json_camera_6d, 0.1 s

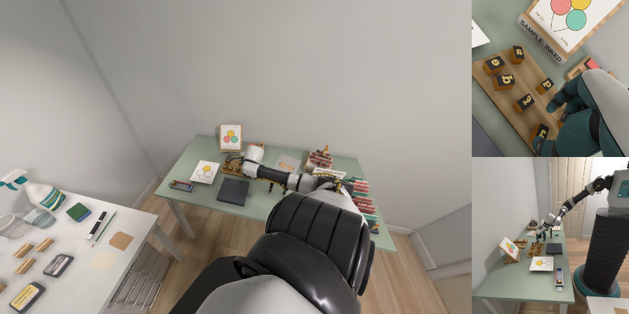R 46 59 878, -2 72 70, -14 -69 71, 21, tips 15 22 125, 15 72 126, 7 43 74, -10 40 66, -21 39 60. Base. Head -51 44. Camera 1531, 0 -72 -70
{"arm": {"position": [0.046, 0.059, 0.878], "rotation": [-0.990, 0.085, -0.110, -0.138, -0.691, 0.710], "gripper": 0.021, "thumb": [0.015, 0.022, 0.125], "index": [0.015, 0.072, 0.126], "middle": [0.007, 0.043, 0.074], "ring": [-0.010, 0.040, 0.066], "little": [-0.021, 0.039, 0.060]}, "base": [0.000, 0.000, 0.000], "head": [-0.889, 0.767]}

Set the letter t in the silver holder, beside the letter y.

{"arm": {"position": [0.063, 0.056, 0.880], "rotation": [-0.988, 0.108, -0.112, -0.156, -0.687, 0.710], "gripper": 0.021, "thumb": [0.015, 0.022, 0.125], "index": [0.015, 0.072, 0.126], "middle": [0.006, 0.043, 0.074], "ring": [-0.010, 0.040, 0.065], "little": [-0.022, 0.039, 0.059]}, "base": [0.000, 0.000, 0.000], "head": [-0.888, 0.767]}
